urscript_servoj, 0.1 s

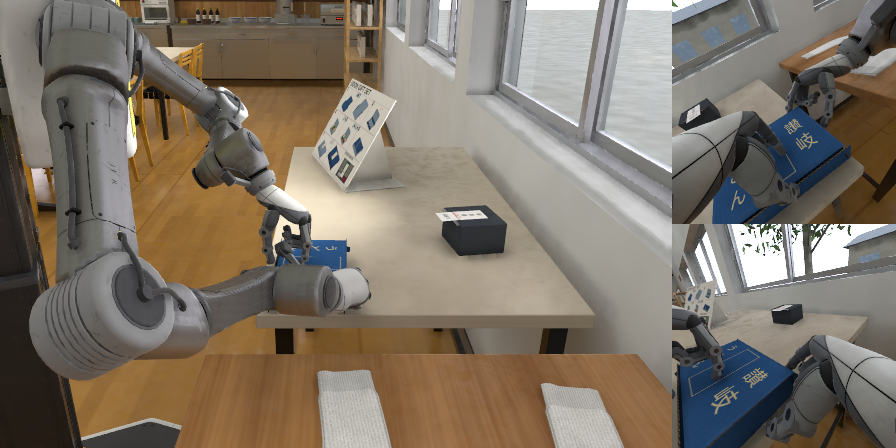R joints -12 57 -37 121 28 -13 61, 420 -233 30, 4 70 -71, 99 5 10, 50, tips 11 6 134, 16 96 136, 7 47 80, -10 44 71. L joints 50 26 -95 123 11 -70 88, 379 -107 63, -15 -15 -98, -82 57 4, 28, tips 14 -20 134, 16 -82 135, 7 -47 81, -10 -43 71. Torso joints 785. Base. Camera 25 -1089 573, 39 83 -39, 90 -43 0
servoj([-0.2081, 0.9993, -0.6542, 2.1072, 0.4879, -0.2316, 1.0582]) # right
rq_move(133) # right
set_thumb([0.011, 0.006, 0.134]) # right
set_index([0.016, 0.096, 0.136]) # right
set_middle([0.007, 0.047, 0.080]) # right
set_ring([-0.010, 0.044, 0.071]) # right
servoj([0.8712, 0.4473, -1.6552, 2.1518, 0.1871, -1.2235, 1.5326]) # left
rq_move(186) # left
set_thumb([0.014, -0.020, 0.134]) # left
set_index([0.016, -0.082, 0.135]) # left
set_middle([0.007, -0.047, 0.081]) # left
set_ring([-0.010, -0.043, 0.071]) # left
set_torso([0.785])
set_base([0.000, 0.000, 0.0000])

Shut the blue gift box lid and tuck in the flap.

servoj([-0.2055, 0.9997, -0.6561, 2.1082, 0.4879, -0.2336, 1.0579]) # right
set_middle([0.007, 0.047, 0.081]) # right
servoj([0.8694, 0.4463, -1.6565, 2.1479, 0.1903, -1.2211, 1.5324]) # left
set_thumb([0.014, -0.020, 0.135]) # left
set_index([0.017, -0.081, 0.135]) # left
set_ring([-0.010, -0.043, 0.070]) # left
set_base([0.000, 0.000, 0.0004])
